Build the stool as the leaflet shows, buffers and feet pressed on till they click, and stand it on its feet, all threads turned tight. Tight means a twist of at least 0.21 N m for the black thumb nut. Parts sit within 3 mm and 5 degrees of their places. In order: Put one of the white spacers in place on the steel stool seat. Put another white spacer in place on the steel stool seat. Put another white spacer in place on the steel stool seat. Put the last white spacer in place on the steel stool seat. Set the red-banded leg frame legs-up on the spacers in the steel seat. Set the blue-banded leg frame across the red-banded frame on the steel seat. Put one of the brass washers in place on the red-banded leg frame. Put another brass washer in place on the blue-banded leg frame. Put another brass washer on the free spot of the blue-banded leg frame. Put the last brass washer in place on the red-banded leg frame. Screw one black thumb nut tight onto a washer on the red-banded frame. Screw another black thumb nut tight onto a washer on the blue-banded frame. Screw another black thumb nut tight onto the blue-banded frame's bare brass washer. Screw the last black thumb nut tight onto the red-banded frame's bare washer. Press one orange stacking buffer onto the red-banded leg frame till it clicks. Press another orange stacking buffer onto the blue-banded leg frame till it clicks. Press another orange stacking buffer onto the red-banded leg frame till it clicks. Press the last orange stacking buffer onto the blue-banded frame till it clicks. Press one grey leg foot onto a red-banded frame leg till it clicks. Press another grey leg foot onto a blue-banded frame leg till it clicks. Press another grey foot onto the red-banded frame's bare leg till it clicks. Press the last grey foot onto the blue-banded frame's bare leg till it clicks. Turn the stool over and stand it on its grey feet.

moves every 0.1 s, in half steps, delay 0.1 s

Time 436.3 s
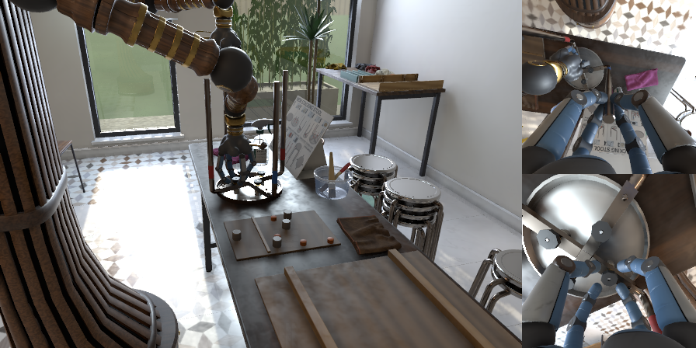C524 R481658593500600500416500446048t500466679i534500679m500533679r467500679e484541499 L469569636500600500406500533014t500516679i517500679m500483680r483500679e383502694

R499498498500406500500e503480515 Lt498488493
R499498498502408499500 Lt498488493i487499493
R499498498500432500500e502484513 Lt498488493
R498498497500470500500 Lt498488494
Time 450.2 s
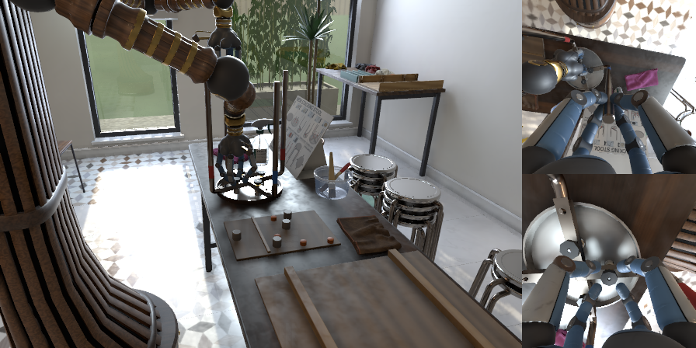C524 R481658594500600500401500516047t500467678i533500679m500533678r466500678e483546497 L469569636500600500406500533014t500516679i517500679m500482680r483500679e383502694

R500498497500406500500 Lt498488493
R499498498500406500500e506476518 Lt498488493
R498498497500408500500 Lt498488493
R498498497501408502500 Lt498488493
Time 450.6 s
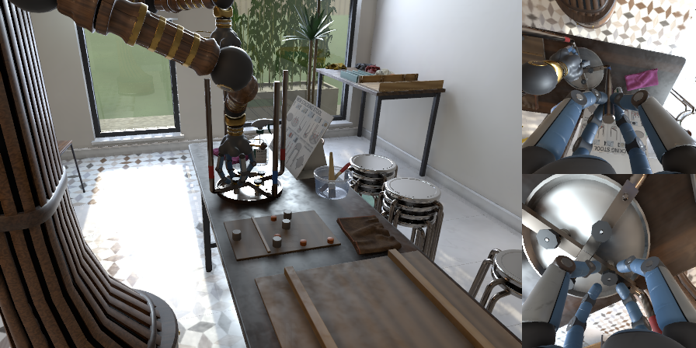C524 R481658594500600500421500438047t500467678i533500679m500533678r466500678e485539501 L469569636500600500406500533014t500516679i517500679m500482680r483500679e383502694

R498498497501406502500e504480516 Lt498488493
R500498497500414500500 Lt498488493
R499496498500450500500 Lt498488493
Lt498488493
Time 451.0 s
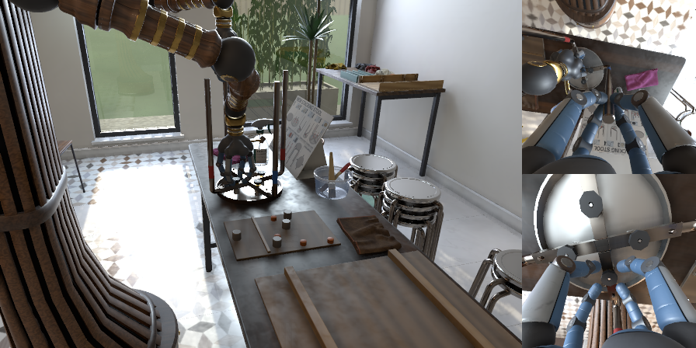C524 R481658593500600500471500404047t500467678i533500679m500533678r466500678e486535503 L469569636500600500406500533014t500516679i517500679m500482680r483500679e383502694

Lt498488493
Lt498488493
Rt500503500i497500500m500498500r502500500 Lt498488493
R499500498500504500500t500508500i492500500m500492500r508500500 Lt498488493
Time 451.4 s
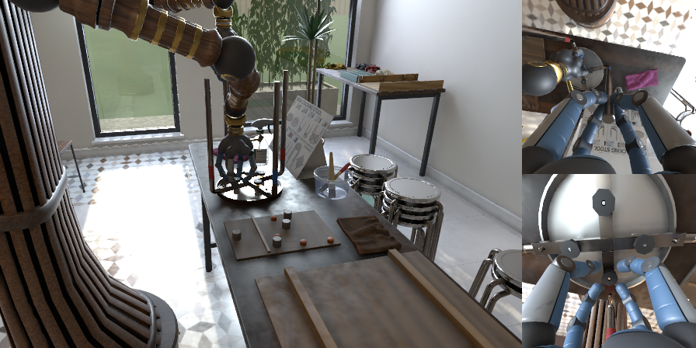C524 R481658593499600500477500403047t500467678i533500679m500533678r466500678e486535503 L469569636500600500406500533014t500516679i517500679m500482680r483500679e383502694

R499500498500510500500t500511500i488500500m500489500r511500500 Lt498488493
R499498498500520500500t500510500i489500500m500489500r512500500 Lt498488493
R499498496502534499500t500503499i495500498m500495498r505500498 Lt498488493
R498498497502560499500t500508494i486500491m500486491r512500492e496512495 Lt498488493
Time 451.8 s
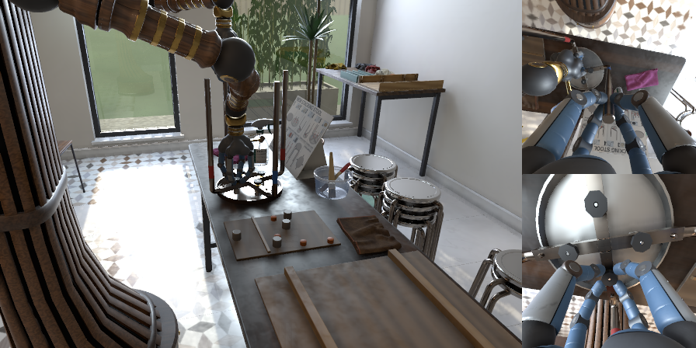C524 R481658594499600500462500408028t500477679i524499680m501525679r476501679e486536502 L469569636500600500406500533014t500516679i517500679m500482680r483500679e383502694

R498498497500584500500t500516490i475501484m499476484r522499485 Lt498488493
R499496498500594500500t500519488i472502482m499474483r525499484 Lt498488493
R499496498500594500500t500518489e492520496 Lt498488493
R499494498500594500500m498475485r523498486 Lt498488493
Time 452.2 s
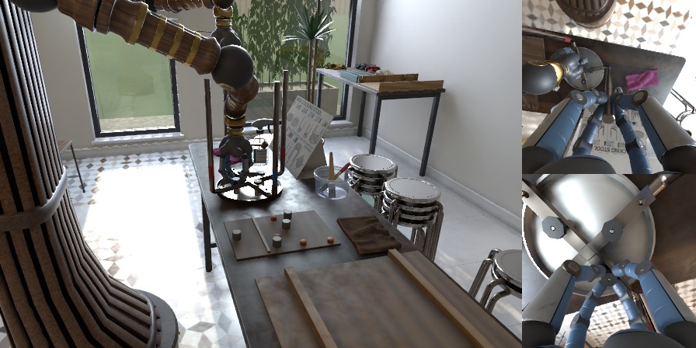C524 R481658593499600501416500445024t500479677i522499677m501522677r479501676e485540500 L469569636500600500406500533014t500516679i517500679m500482680r483500679e383502694

R499494498500594500500t500517490 Lt498488493
R499494498500594500500e488524494 Lt498488493
R499494498500594500500 Lt498488493
R498494497500594500500 Lt498488493
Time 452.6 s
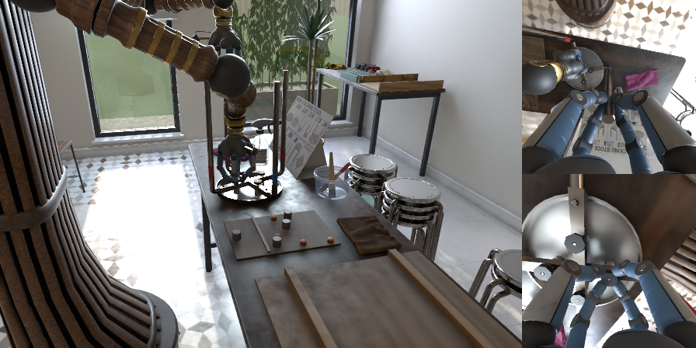C524 R481658593500600500401500515024t500479677i522499677m501522677r479501676e483545497 L469569636500600500406500533014t500516679i517500679m500482680r483500679e383502694

R496494498500594500500e488524497 Lt498488493
R497494500499594498500 Lt498488494
R497494500499594498500i474503484r523497486 Lt498488494
R499494498502594499500e484528494 Lt498488493
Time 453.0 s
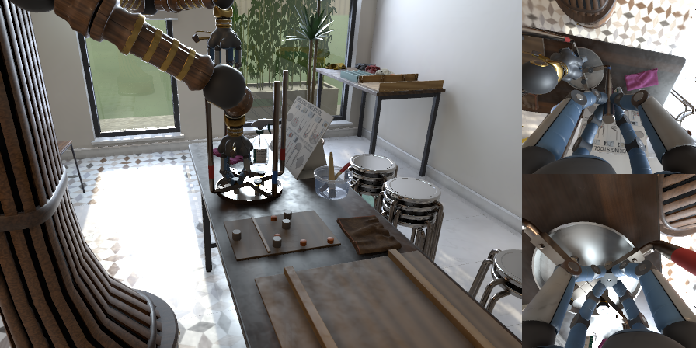C524 R481658593500600500437500577024t500478677i522499677m501522677r479501676e480551495 L469569636500600500406500533014t500516679i517500679m500482680r483500679e383502694

R499494498502584499500 Lt498488493
R499494498500550500500 Lt498488493
Lt498488493
Rt500515491i477503486m498479488r519497489 Lt498488493
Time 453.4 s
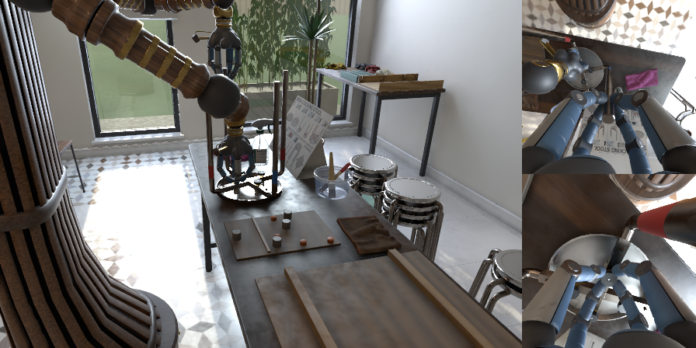C524 R481659593500600500481500598024t500478677i522499677m501522677r479501676e477557494 L469569636500600500406500533014t500516679i517500679m500482680r483500679e383502694

Rt500511494i482503490m498484491r514496492 Lt498488493
Rt500508496i487502493m498489494r510498495 Lt498488493
R499494498500496500500t500503498i496501498m500496498r503500498 Lt498488493
R499494498500490500500t500500499i501500500m501500500r500501500 Lt498488493
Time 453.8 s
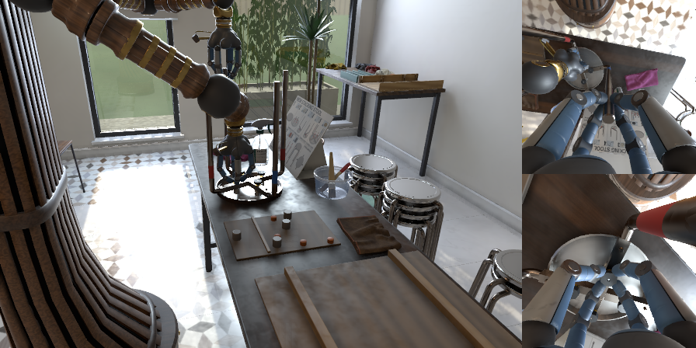C524 R481658593500600500480500598025t500478677i522499677m500522677r478500677e477557494 L469569636500600500406500533014t500516679i517500679m500482680r483500679e383502694

R499496498502480499500t500499500i501500500m501501500r500501500 Lt498488493
R498496497502466499500t500499500i501500500m501502500r499501500 Lt498488493
R498496497500440500500t500499499i501500499m500502499r498501499e514476512 Lt498488493
R499498498500416500500t500494500i507500500m500507500r493500500 Lt498488493
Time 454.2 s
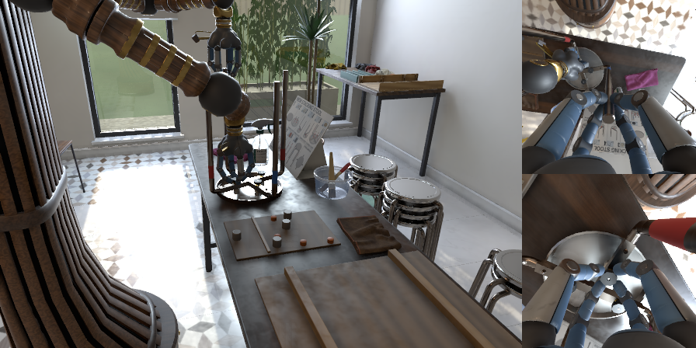C524 R481658594501600500452500588030t500475678i525499678m501525677r475500677e479554494 L469569636500600500406500533014t500516679i517500679m500482680r483500679e383502694

R499498498500408500500t500492501i509500501m500508501r491500501 Lt498488493
R499498496500406500500t500493501r493500502e514470517 Lt498488494
R498498497500406500500i504501501 Lt498488494
R498498497500406500500m499502501 Lt498488493
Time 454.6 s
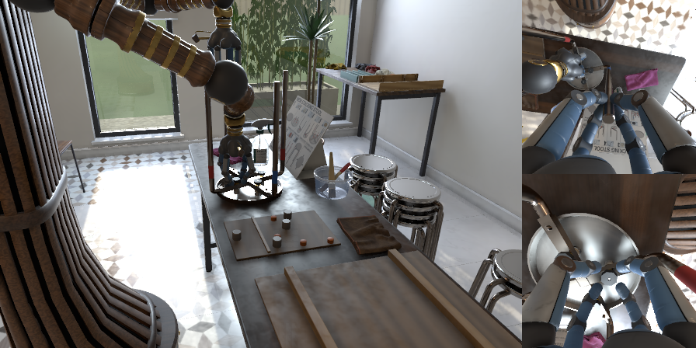C524 R481658594501600501409500542045t500467678i533499679m501532678r467500678e482549496 L469569636500600500406500533014t500516679i517500679m500482680r483500679e383502694

R498498497500406500500e508474519 Lt498488493
R499498498500406500500 Lt498488493
R500498497500406500500r499500500 Lt498488493
R498498497500406500500e507478517 Lt498488493
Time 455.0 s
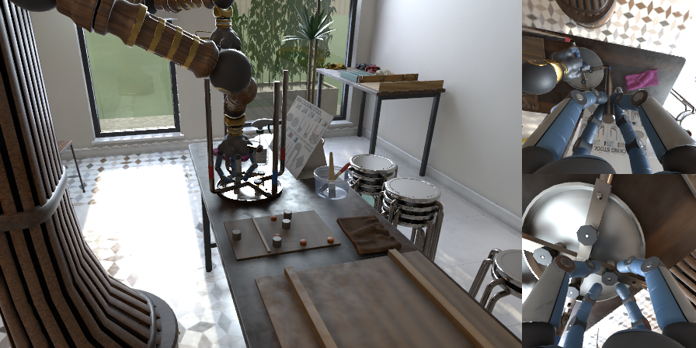C524 R481658593500600501408500462047t500466678i534500679m500533679r467500679e484542499 L469569636500600500406500533014t500516679i517500679m500482680r483500679e383502694

R499496498500406500500 Lt498488493
R499498498500406500500 Lt498488493
R500498497500406500500m500501500e503480518 Lt498488493
R499498496500416500500 Lt498488493
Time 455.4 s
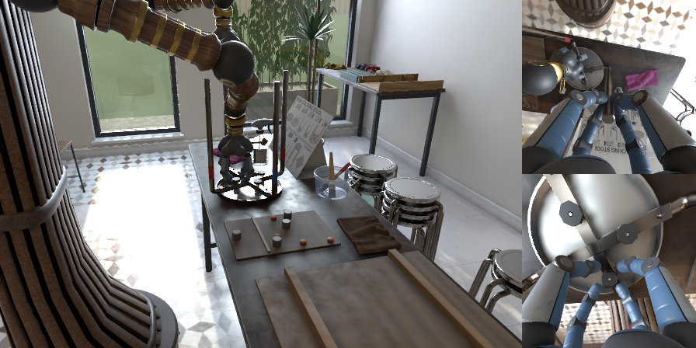C524 R481658594500600500449500414047t500466678i534500679m500533679r466500679e486538501 L469569636500600500406500533014t500516679i517500679m500482680r483500679e383502694

R499496498500452500500 Lt498488493
Lt498488493
Lt498488494
R498498497500500500500 Lt498488494
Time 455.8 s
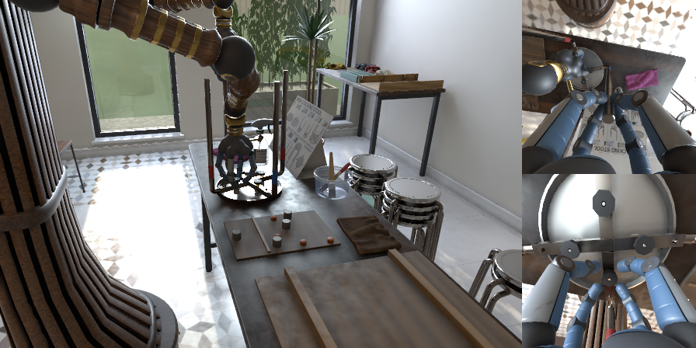C524 R481658594500600500477500403048t500466678i534500679m500534679r466500679e486535503 L469569636500600500406500533014t500516679i517500679m500482680r483500679e383502694

Lt498488493
Lt498488493
Rt500502500i497500500m500497500r503500500 Lt498488493
R499498498500504500500t500508500i491500500m500492500r508500500 Lt498488493
R499498498500510500500t500511501i488500500m500489500r511500500 Lt498488493
R498498497500520500500t500511501i489500500m500489500r511500500 Lt498488493
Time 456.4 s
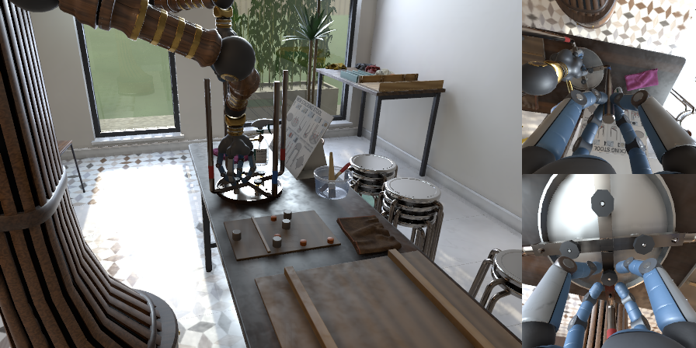C524 R481658594500600500475500403038t500471678i529500679m500529679r471500679e486535503 L469569636500600500406500533014t500516679i517500679m500482680r483500679e383502694

R499498496500534500500t500503498i493500497m500494497r506500497 Lt498488493
R498500497500560500500t500508494i484500491m500485492r514500492e495512496 Lt498488493
R499500498502584499500t500516489i474501483m500475484r524499484 Lt498488493
R499496498502594499500t500519489i471502481m499473483r527499483e494520495 Lt498488493
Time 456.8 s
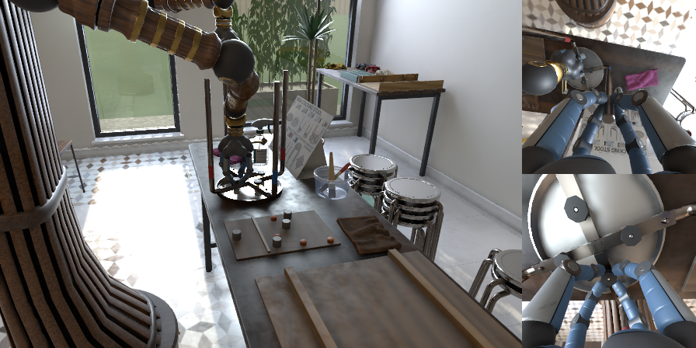C524 R481658593500600500442500419025t500477677i522499678m501522677r478501677e486537502 L469569636500600500406500533014t500516679i517500679m500482680r483500679e383502694

R499496498500594500500t500517490i472502482r526498484 Lt498488493
R499494498500594500500m498475484 Lt498488493
R499494498502594499500r526497484e491522491 Lt498488493
R499494498502594499500 Lt498488493
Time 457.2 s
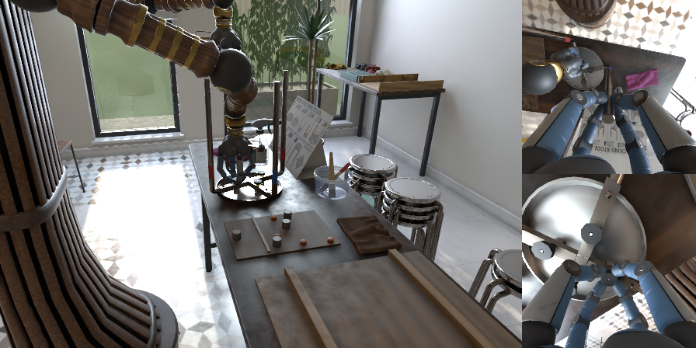C524 R481658593500600500402500479024t500478677i522499678m501521677r478501677e484542499 L469569636500600500406500533014t500516679i517500679m500482680r483500679e383502694

R499494498500594500500 Lt498488493
R499494498500594500500e488524497 Lt498488493
R499494498500594500500 Lt498488494
R499494498500594500500 Lt498488494
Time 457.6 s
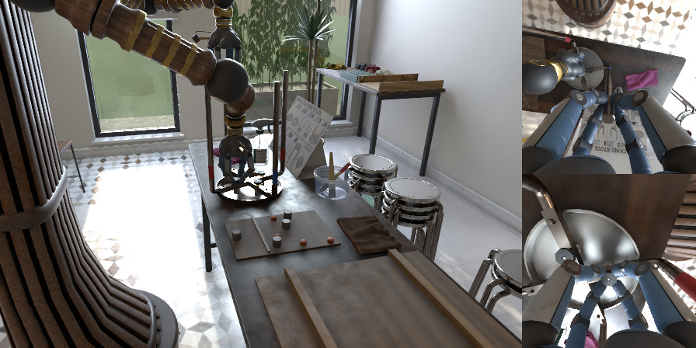C524 R481658593500600500413500549024t500478677i522499678m501521677r478501677e482548496 L469569636500600500406500533014t500516679i517500679m500482680r483500679e383502694

R499494498502594499500i472503482m498475485r526496484e485526496 Lt498488493
R499494498502594499500 Lt498488493
R499494498500586500500 Lt498488493
R499494498500550500500 Lt498488493
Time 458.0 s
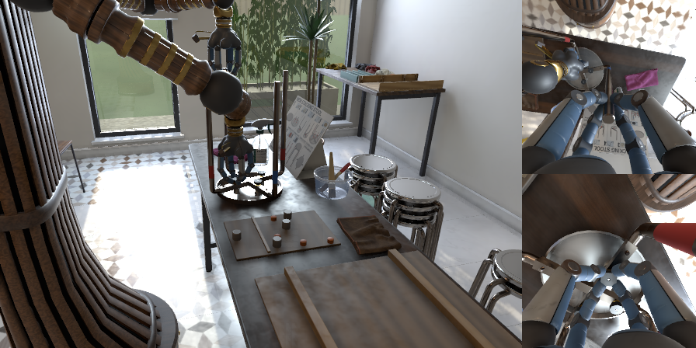C524 R481658594500600500475500597024t500478677i522499678m500521677r478501677e477556494 L469569636500600500406500533014t500516679i517500679m500482680r483500679e383502694

Lt498488493
Rt500514492i476503485m498479488r522496487 Lt498488493
R498494497500500500500t500511494i481503489m498484491r517496490 Lt498488493
Lt498488493
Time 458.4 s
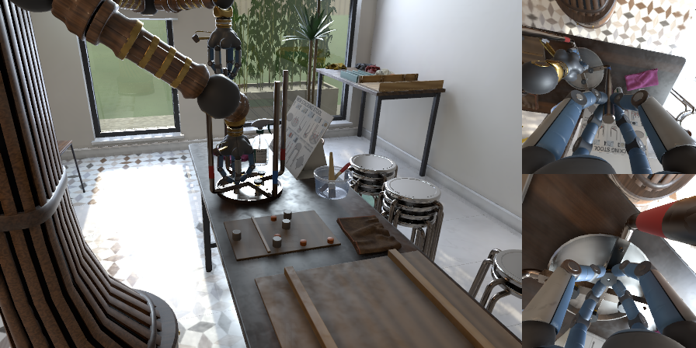C524 R481658594500600500481500598024t500478677i522499678m500521677r478500677e477557494 L469569636500600500406500533014t500516679i517500679m500482680r483500679e383502694

Rt500508496i486502493m499488494r513497494 Lt498488493
R499494498502496499500t500502499i496500498m500496498r504499498e505492506 Lt498488493
R499496498502490499500t500499500i501500500m501500500r500501500 Lt498488493
R498496497500480500500i501500500m500501500r499500500 Lt498488494
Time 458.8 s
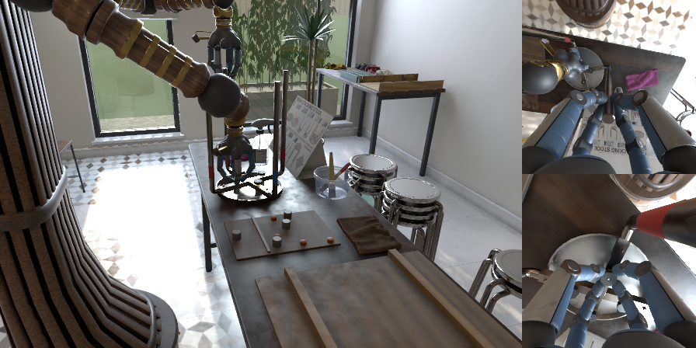C524 R481658594501600500478500597027t500476678i523499678m500522677r476500678e477556494 L469569636500600500406500533014t500516679i517500679m500482680r483500679e383502694

R498496497500466500500t500499499i501500499m500502499r499501499 Lt498488494
R499498498500440500500t500498499i502500499m500502499r499500499 Lt498488493
R499498498500416500500t500493500i508500500m501507500r494501500e516470516 Lt498488493
R498498497500406500500t500491501i510500501m501509502r492500501 Lt498488493m499519490
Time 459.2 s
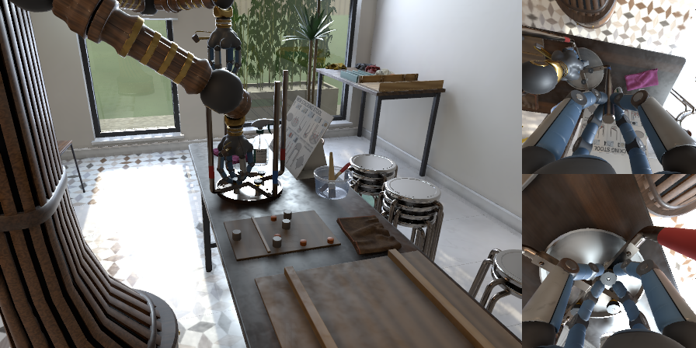C524 R481658594500600500445500584032t500473677i525500678m500525677r475500677e479554494 L469569636500600500406500533013t500516679i517500679m500482680r483500679e383502694

R499498498500406500500t500494501 Lt498488493
R499498498500406500500t500498501i503500501m500504501e511472519 Lt498488493
R498498497500406500500 Lt498488494
R499496496500406500500 Lt498488494
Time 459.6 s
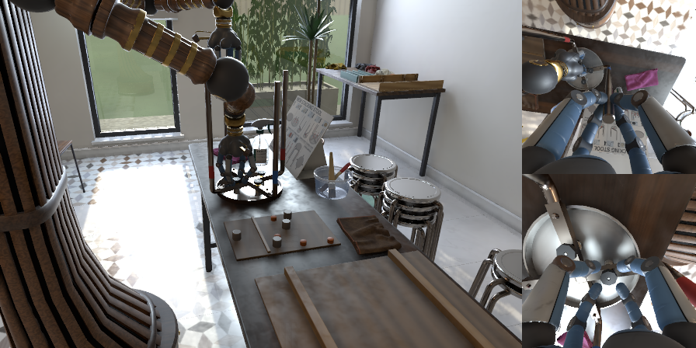C524 R481658594500600500403500525047t500466679i534500679m500533679r467500678e482547497 L469569636500600500406500533013t500516679i517500679m500482680r483500679e383502694

R498498497500406500500e509474516 Lt498488494
R499498498500406500500 Lt498488493
R499498498500406500500 Lt498488493
R499498498500406500500e504478516 Lt498488493
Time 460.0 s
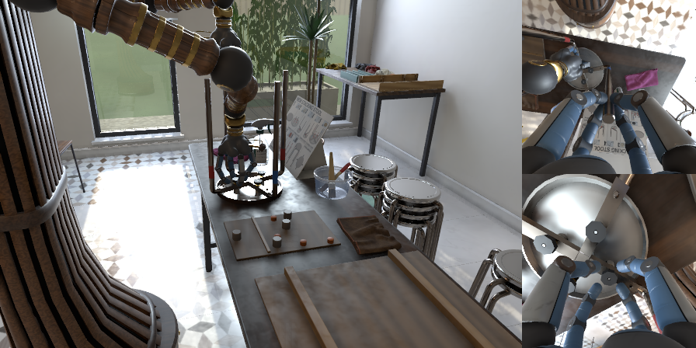C524 R481658594500600500411500454047t500467679i533500679m500533679r467500678e485541500 L469569636500600500406500533013t500516679i517500679m500482680r483500679e383502694

R499498496500406500500 Lt498488493
R500496497500406500500 Lt498488493
R498498497501416502500e503484518 Lt498488493
R499496498500452500500 Lt498488493
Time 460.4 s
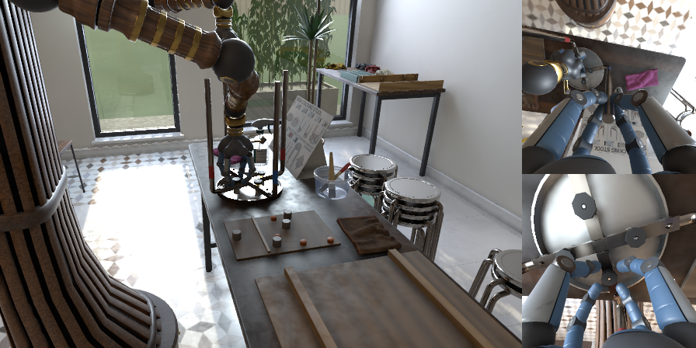C524 R481658593500600500464500407047t500467679i533500679m500533679r467500678e486537502 L469569636500600500406500533013t500516679i517500679m500482680r483500679e383502694

R499498498500486500500 Lt498488494
Lt498488494
Lt498488493
Rt500503500i496500500m500497500r502500500 Lt498488493r517500491
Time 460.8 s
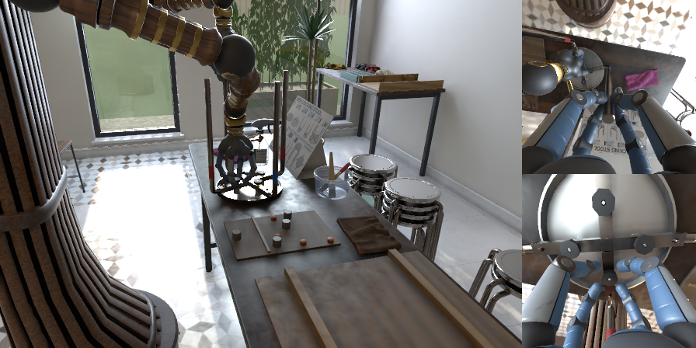C524 R481658593499600500477500403047t500467679i533500679m500533679r467500678e486534503 L469569636500600500406500533013t500516679i517500679m500482680r483500679e383502694

R499498498500504500500t500509500i491500500m500492500r508500500 Lt498488493
R499498498500510500500t500512500i487500499m500489500r511500500 Lt498488493
R498498497500520500500t500508500i494500499m500489500r511500500 Lt498488493
R498498497500534500500t500505500m500495500r505500500 Lt498488493
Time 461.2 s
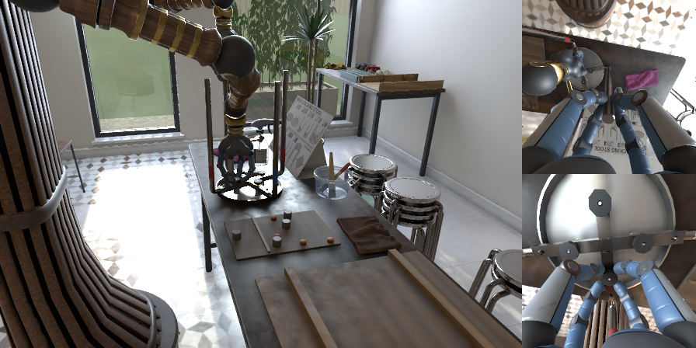C524 R481658594499600500472500404030t500476679i525499679m500525679r475500679e486535503 L469569636500600500406500533013t500516679i517500679m500482680r483500679e383502694

R498498497502560499500t500502499i497501499m500498499r501500499 Lt498488493
R498498497502584499500t500511494i484501492m499486492r513500493e494520492 Lt498488493
R499498498500594500500t500518489i473501485m499475484r523500485 Lt498488493
R499498498500594500500t500522486i469501480m499470480r529499481e491522494 Lt498488493
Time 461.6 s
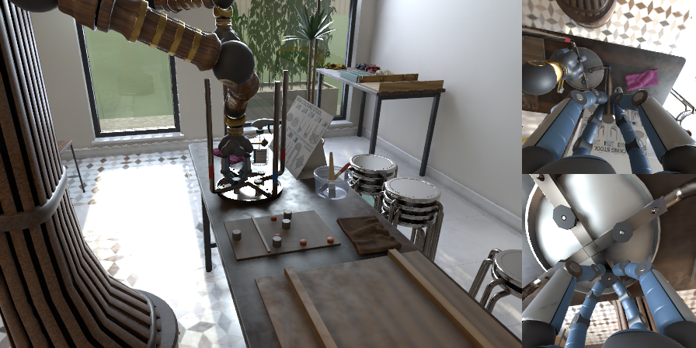C524 R481658593500600500428500431025t500478679i523499678m501522678r478500678e486538501 L469569636500600500406500533013t500516679i517500679m500482680r483500679e383502694

R498496497500594500500t500521487i470501481m499471481r527499482 Lt498488493
R496496498500594500500r527499483 Lt498488493
R496496498500594500500t500520488m499472482e489522495 Lt498488493
R496496498500594500500r527498483 Lt498488493
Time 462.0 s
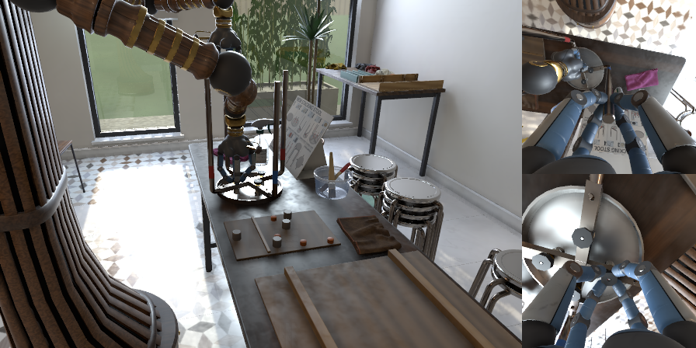C524 R481658593500600500400500506023t500479678i522499678m501522678r479501677e483544498 L469569636500600500406500533014t500516679i517500679m500483680r483500679e383502694

R496496498500594500500 Lt498488493
R496496498500594500500e486526495 Lt498488493
R496496498500594500500 Lt498488493
R497496500500594500500 Lt498488493
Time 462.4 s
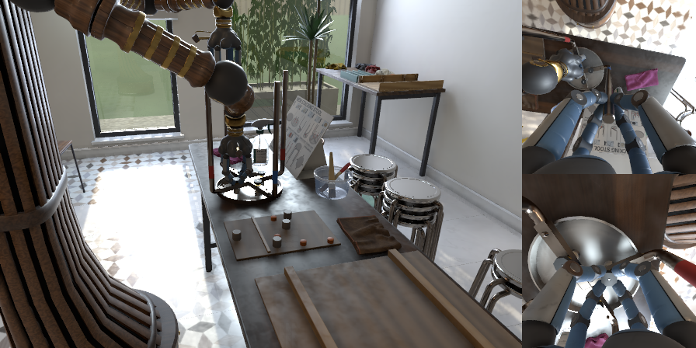C524 R481658593500600500424500565023t500479678i522499678m500522678r479500677e481549496 L469569636500600500406500533014t500516679i517500679m500483680r483500679e383502694

R497494500502594499500e485528496 Lt498488493
R496494498502584499500 Lt498488493
R497496500500550500500 Lt498488493
Lt498488493
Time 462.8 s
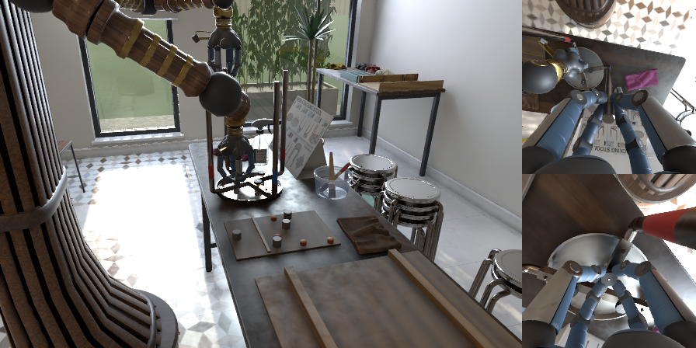C524 R481658593500600500481500598023t500479678i522499678m500522678r479500677e477556494 L469569636500600500406500533014t500516679i517500679m500483680r483500679e383502694

R499494498 Lt498488493
Lt498488493
Rt500515492i479500488m500479488r519499489 Lt498488493
R499494498502496499500t500504498i493500497m500494497r506500497 Lt498488493
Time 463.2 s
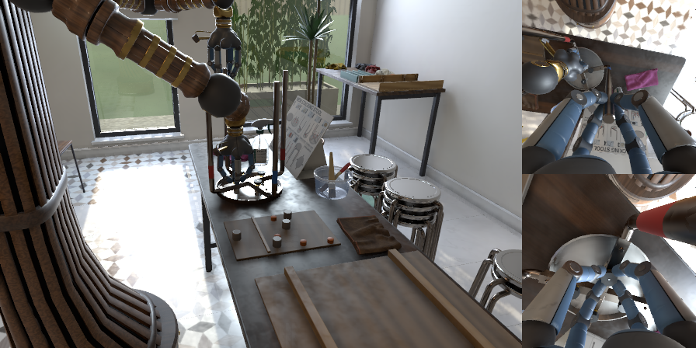C524 R481658593500600500481500598023t500479678i522500678m500522678r479500677e477556494 L469569636500600500406500533014t500516679i517500679m500483680r483500679e383502694

R499496498502490499500t500499500i501500500m500501500r499500500 Lt498488493r517500490
R499496498500480500500t500499500i501500500m500501500r499500500 Lt498488493
R499496498500466500500t500499499i501500499m500502499r499500499 Lt498488493
R499498498500438500500t500499499i502500499m500502499r499501499e512476513 Lt498488493
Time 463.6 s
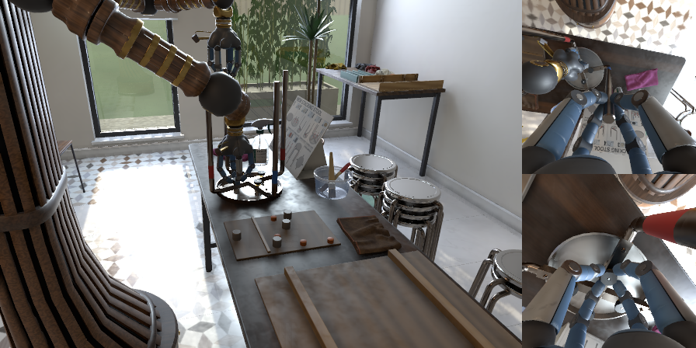C524 R481658594500600500466500594028t500476679i524500678m500524678r476500678e478555494 L469569636500600500406500533014t500516679i517500679m500483680r483500679e383502694

R498498497500416500500t500494499i506500500m500507500r494501500 Lt498488493
R498498497500408500500t500490500i510500500m500509501r489501501e515468514 Lt498488493
R498498497500406500500r491500501 Lt498488494
R500496497500406500500t500496501i505500501r495500501 Lt498488494
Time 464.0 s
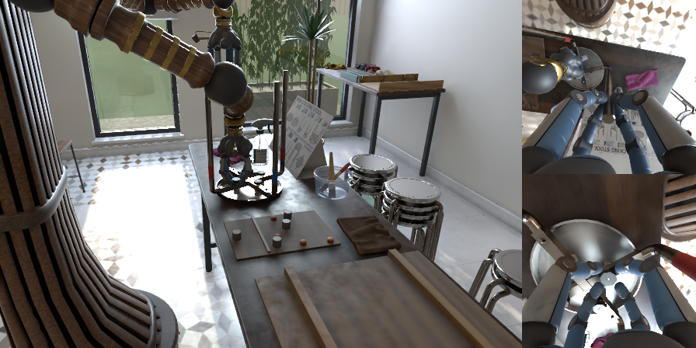C524 R481658593501600500414500551046t500466678i533500678m500532678r467500678e482548496 L469569636500600500406500533014t500516679i517500679m500483680r483500679e383502694

R499498498500406500500i501500501e510474517 Lt498488493
R499498498500406500500t500501500 Lt498488493
R500498497500406500500e507474517 Lt498488493
R498498497500406500500 Lt498488493
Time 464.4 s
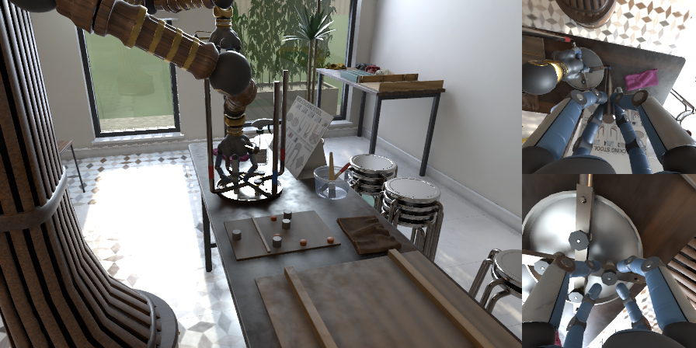C524 R481658594500600500401500489048t500466679i534500679m500533679r466500679e484543498 L469569636500600500406500533014t500516679i517500679m500483680r483500679e383502694

R498498497500406500500 Lt498488493
R498498497501406502500e506480515 Lt498488493
R500498497501406502500 Lt498488493
R499496498500406500500 Lt498488493
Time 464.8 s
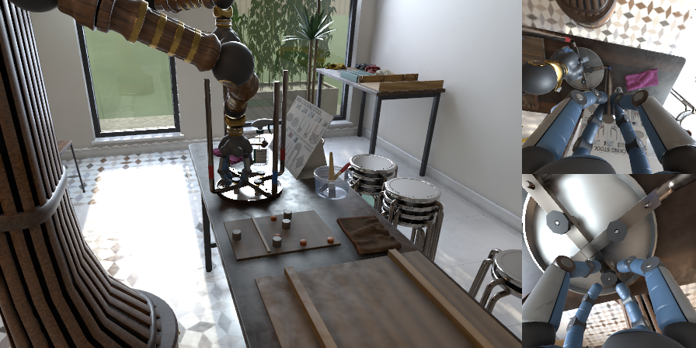C524 R481658593500600500434500425047t500466679i534500679m500533679r466500679e485538501 L469569636500600500406500533014t500516679i517500679m500483680r483500679e383502694

R498498497500416500500e501484519 Lt498488494
R499498498500452500500 Lt498488494
R499498498500486500500 Lt498488493
Lt498488493
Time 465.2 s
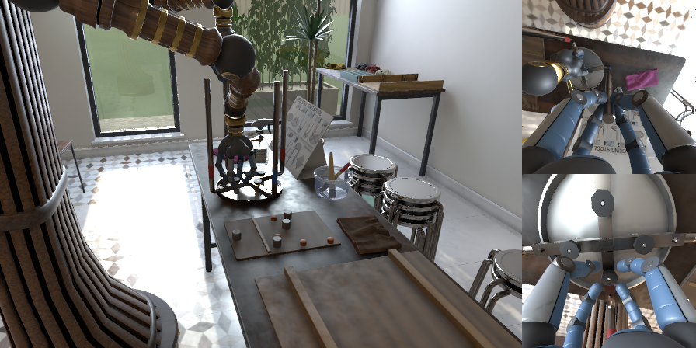C524 R481658594499600500477500403047t500466679i534500679m500533679r466500679e486534503 L469569636500600500406500533014t500516679i517500679m500483680r483500679e383502694

Lt498488493
Rt500503500i497500500m500497500r503500500 Lt498488493
R499498498500504500500t500509500i491500500m500492500r508500500 Lt498488493
R499498498500510500500t500511500i488500500m500489500r512500500 Lt498488493
R498498497502520499500i492500500m500492500r509500500 Lt498488494
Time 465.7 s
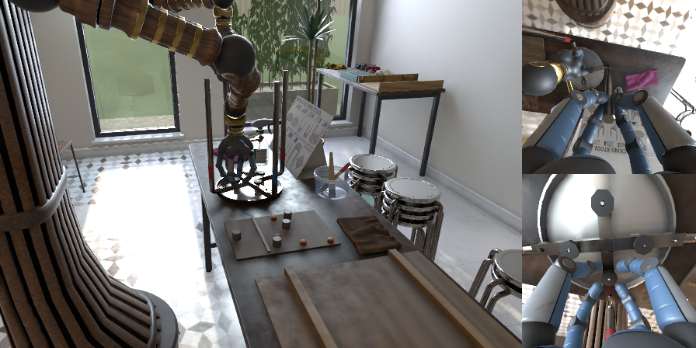C524 R481658593499600500476499403041t500470679i531500679m500530679r469500679e486534503 L469569636500600500406500533014t500516679i517500679m500483680r483500679e383502694

R498498497502534499500t500506497i490500495m500491496r509500496 Lt498488494
R498498497500556500500t500513493i481500489m500481489r519500489 Lt498488493r517500491
R499498498500574500500t500520488i472500482m500471482r528499482e493516497 Lt498488493
R499496498500580500500i472501482r528499482 Lt498488493
